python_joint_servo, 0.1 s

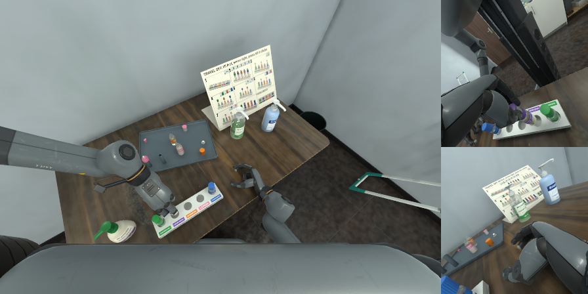R joints -22 18 -29 88 -38 16 114, 421 -64 39, 24 88 -40, 97 -26 1, 54, tips 17 12 123, 27 82 125, 6 82 124, -13 40 66. L joints 91 80 -142 122 -40 36 50, 265 182 148, 0 -6 -100, 64 77 -4, 11, tips 17 -34 123, 24 -58 124, 6 -65 124, -14 -43 56. Torso joints 735. Base. Head 0 57. Camera 121 -1 726, 54 0 -84, 0 -100 0
right.servo_j([-0.385, 0.313, -0.510, 1.528, -0.660, 0.272, 1.994])
right.gripper.move(0.054)
right.move_thumb(0.017, 0.012, 0.123)
right.move_index(0.027, 0.082, 0.125)
right.move_middle(0.006, 0.082, 0.124)
right.move_ring(-0.013, 0.040, 0.066)
left.servo_j([1.586, 1.391, -2.479, 2.134, -0.690, 0.622, 0.877])
left.gripper.move(0.011)
left.move_thumb(0.017, -0.034, 0.123)
left.move_index(0.024, -0.058, 0.124)
left.move_middle(0.006, -0.065, 0.124)
left.move_ring(-0.014, -0.043, 0.056)
torso.move(0.735)
base.move(0.000, 0.000, 0.000)
head.move(-0.002, 0.994)

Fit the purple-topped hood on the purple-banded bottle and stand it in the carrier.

right.servo_j([-0.386, 0.312, -0.509, 1.526, -0.660, 0.274, 1.992])
left.servo_j([1.565, 1.386, -2.465, 2.124, -0.693, 0.619, 0.878])
left.gripper.move(0.000)
left.move_thumb(0.019, -0.056, 0.115)
left.move_index(0.024, -0.050, 0.121)
left.move_middle(0.006, -0.052, 0.119)
left.move_ring(-0.013, -0.042, 0.056)
